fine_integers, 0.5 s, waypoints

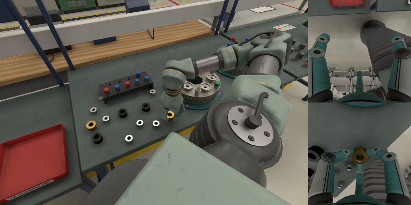R 259 -435 32, 0 0 -100, -91 42 0, 36, tips 0 -25 147, 22 14 146, -23 13 146. L 356 126 364, 0 0 -100, 0 -100 0, 142, tips 0 82 147, 71 -41 147, -71 -41 147. Base. Head -53 49. Camera 72 -65 583, 39 -53 -75, -80 -60 0
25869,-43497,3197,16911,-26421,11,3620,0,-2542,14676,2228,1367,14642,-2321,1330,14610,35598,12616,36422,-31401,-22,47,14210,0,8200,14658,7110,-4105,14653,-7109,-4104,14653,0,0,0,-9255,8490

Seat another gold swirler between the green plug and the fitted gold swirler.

24594,-49890,13370,17621,-26034,3,2113,0,-819,13961,136,-30,13552,-387,261,13606,35521,12655,36445,-31397,-24,41,14210,0,8202,14656,7110,-4105,14653,-7109,-4104,14653,2,-7,-2,-9246,8491
